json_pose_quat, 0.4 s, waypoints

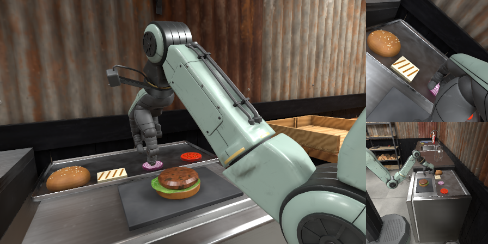R 598 131 89, -1 0 -100, 100 -4 -1, 43, tips 20 12 147, 20 97 144, 8 53 89, -14 49 80. Camera 139 284 240, 86 -49 -16, -50 -86 -4
{"arm": {"position": [0.598, 0.131, 0.089], "rotation": [0.004, -0.719, -0.695, 0.003], "gripper": 0.043, "thumb": [0.020, 0.012, 0.147], "index": [0.020, 0.097, 0.144], "middle": [0.008, 0.053, 0.089], "ring": [-0.014, 0.049, 0.080]}}

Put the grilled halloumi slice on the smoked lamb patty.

{"arm": {"position": [0.667, 0.175, 0.079], "rotation": [0.001, -0.807, -0.591, 0.000], "gripper": 0.030, "thumb": [0.022, 0.022, 0.129], "index": [0.022, 0.090, 0.130], "middle": [0.008, 0.052, 0.089]}}
